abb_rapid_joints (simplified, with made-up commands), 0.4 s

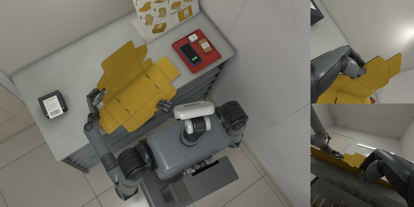R joints -16 16 -42 65 2 78 -1, 361 -58 3, 78 61 -10, 7 7 99, 0, tips 16 37 123, 24 51 123, 6 52 124, -13 51 121. L joints -16 13 6 107 107 -37 14, 528 202 155, 39 -90 20, -92 -37 15, 0, tips 17 -39 123, 24 -53 124, 6 -53 125, -13 -52 122. Torso joints 724. Base. Camera -86 245 1572, 28 -18 -94, -44 -90 4
T_ROB_R: MoveAbsJ [-15.8,15.7,-42.2,65.3,1.8,77.8,-0.6], v10, fine, tool0;
T_ROB_R: g_MoveTo 0.0;
T_ROB_R: Set_thumb [16.4,37.3,122.7];
T_ROB_R: Set_index [23.9,50.9,123.3];
T_ROB_R: Set_middle [5.6,51.6,124.5];
T_ROB_R: Set_ring [-12.9,51.3,121.2];
T_ROB_L: MoveAbsJ [-15.9,12.6,6.3,107.2,106.7,-36.6,13.7], v10, fine, tool0;
T_ROB_L: g_MoveTo 0.0;
T_ROB_L: Set_thumb [16.6,-39.4,122.9];
T_ROB_L: Set_index [24.0,-53.3,124.2];
T_ROB_L: Set_middle [5.6,-53.0,125.5];
T_ROB_L: Set_ring [-13.0,-51.6,122.2];
Set_torso [724.1];
Set_base [0.0,0.0,0.0];

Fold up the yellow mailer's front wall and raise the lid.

T_ROB_R: MoveAbsJ [-15.8,15.5,-42.2,65.4,2.0,77.2,-0.2], v10, fine, tool0;
T_ROB_R: Set_thumb [20.8,64.1,110.7];
T_ROB_R: Set_index [23.0,40.0,118.3];
T_ROB_R: Set_middle [5.6,42.5,119.3];
T_ROB_R: Set_ring [-12.9,44.8,118.4];
T_ROB_L: MoveAbsJ [-19.9,13.0,8.0,107.4,119.2,-46.7,-16.4], v150, fine, tool0;
T_ROB_L: Set_thumb [20.6,-65.3,110.6];
T_ROB_L: Set_index [23.1,-37.9,117.4];
T_ROB_L: Set_middle [5.6,-41.8,119.8];
T_ROB_L: Set_ring [-11.9,-43.2,117.9];
